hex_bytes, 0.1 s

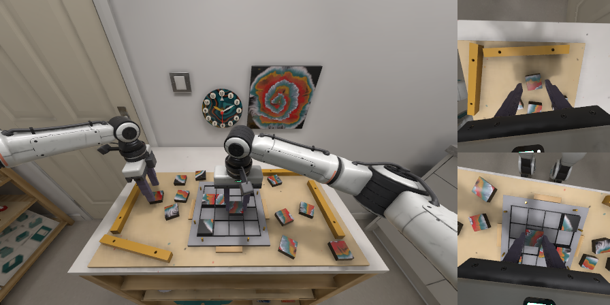R 25 455 293, 0 100 0, -100 0 0, 45. L -284 463 364, 0 100 0, -17 0 99, 62. Base. Head 0 38. Camera 1368, 0 61 79, 100 0 0

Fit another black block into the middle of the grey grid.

80280584F800800800B6180380185A7FC81A7C6845800800800800800
